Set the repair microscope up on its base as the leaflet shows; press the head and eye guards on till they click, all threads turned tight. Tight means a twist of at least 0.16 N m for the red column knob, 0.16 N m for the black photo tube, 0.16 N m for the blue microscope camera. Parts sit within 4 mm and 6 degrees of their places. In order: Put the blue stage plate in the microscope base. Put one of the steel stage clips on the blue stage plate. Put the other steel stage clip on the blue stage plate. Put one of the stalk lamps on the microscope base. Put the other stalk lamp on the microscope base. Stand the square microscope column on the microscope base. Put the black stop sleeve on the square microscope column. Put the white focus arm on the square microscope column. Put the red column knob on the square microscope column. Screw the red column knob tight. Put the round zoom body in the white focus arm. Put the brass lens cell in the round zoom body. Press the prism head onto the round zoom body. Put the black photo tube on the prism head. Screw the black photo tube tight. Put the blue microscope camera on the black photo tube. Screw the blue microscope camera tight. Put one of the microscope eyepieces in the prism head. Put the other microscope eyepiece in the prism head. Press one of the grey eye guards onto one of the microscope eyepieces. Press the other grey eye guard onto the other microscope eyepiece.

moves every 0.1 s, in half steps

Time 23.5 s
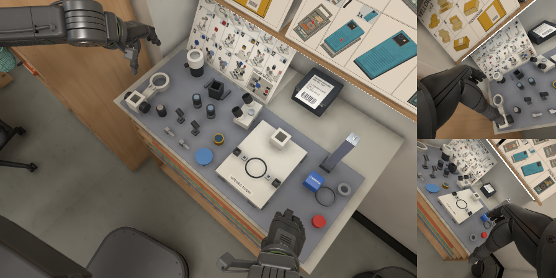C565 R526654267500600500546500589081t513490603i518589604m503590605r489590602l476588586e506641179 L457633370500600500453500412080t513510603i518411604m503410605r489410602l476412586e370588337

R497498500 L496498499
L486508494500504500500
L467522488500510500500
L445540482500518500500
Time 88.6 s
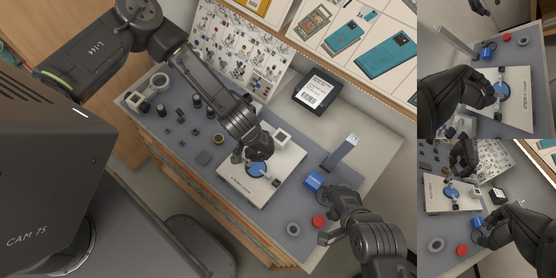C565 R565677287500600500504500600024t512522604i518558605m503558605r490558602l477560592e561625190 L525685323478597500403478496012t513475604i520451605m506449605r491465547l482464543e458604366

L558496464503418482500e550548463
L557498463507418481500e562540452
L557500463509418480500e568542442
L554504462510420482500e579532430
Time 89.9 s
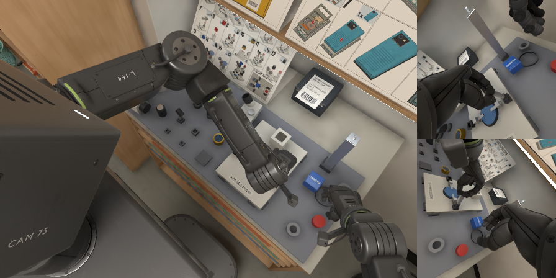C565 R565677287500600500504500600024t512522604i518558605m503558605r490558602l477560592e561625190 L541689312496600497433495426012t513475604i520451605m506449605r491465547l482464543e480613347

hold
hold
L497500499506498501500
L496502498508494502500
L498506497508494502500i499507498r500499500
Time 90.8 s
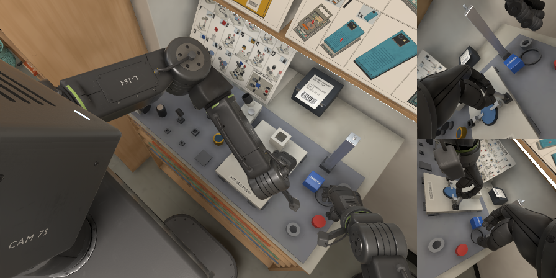C565 R565677287500600500504500600024t512522604i518558605m503558605r490558602l477560592e561625190 L541691312495600502435498424012t513475604i520451606m506449605r491464547l482464543e481614345

Le496514498
L497502499
hold
hold
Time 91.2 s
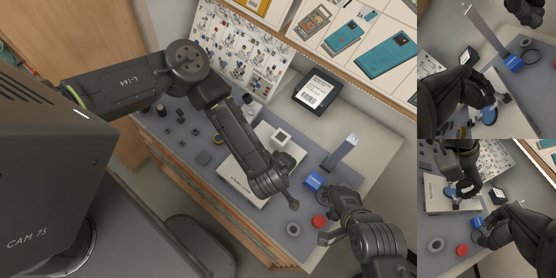C565 R565677287500600500504500600024t512522604i518558605m503558605r490558602l477560592e561625190 L541691312495600502435498424012t513475604i520451606m506449605r491464547l482464543e481616345

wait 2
L497502499501500502500
L496508498499500503500
L496510498
L497512499e494514499
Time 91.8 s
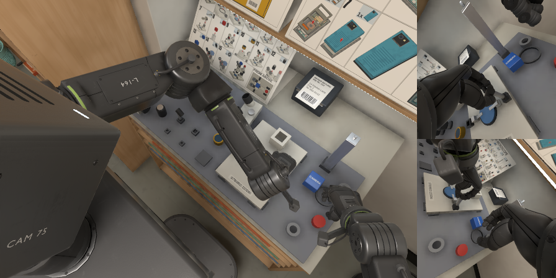C565 R565677287500600500504500600024t512522604i518558605m503558605r490558602l477560592e561625190 L541693312494600501435497424012t513475604i520451606m506449605r491464547l482464543e481617344

L497512499e493520497
L496512500e493520497
hold
L497504499
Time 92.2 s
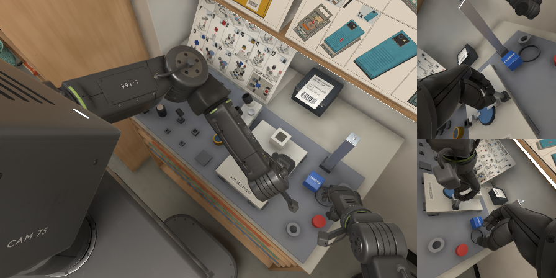C565 R565677287500600500504500600024t512522604i518558605m503558605r490558602l477560592e561625190 L541695312493600501435497424012t513475604i520451606m506449605r491464547l482464543e480619344

hold
hold
hold
Lt500492498i500503499m499504499
L497502499t501500500i500500501m500501500
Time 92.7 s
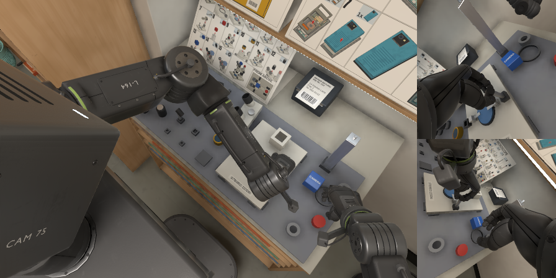C565 R565677287500600500504500600024t512522604i518558605m503558605r490558602l477560592e561625190 L541695312494600501435497424012t513475604i520451606m505449605r491464547l482464543e480620344

Lt500501500i500499500m500499500
L497500499t500502500i499498500m501498500
Lt500502500i500497500m500498500
L497492499t500503500i500496500m500497500
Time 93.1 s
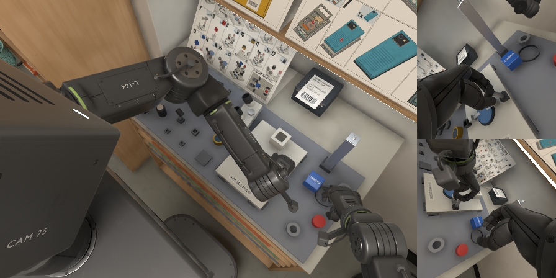C565 R565677287500600500504500600024t512522604i518558605m503558605r490558602l477560592e561625190 L541695312493600501435497424016t513477605i520449606m506447605r491464547l482464543e480620344

L498472501t500508500i500489500m500492500r500501503l500501503e511472503
L498454501t500511500i500486499m500488500e516450507
L491448505t500508500r500502506l501503504e511440514
L481452514t500504500l500501503e500442523
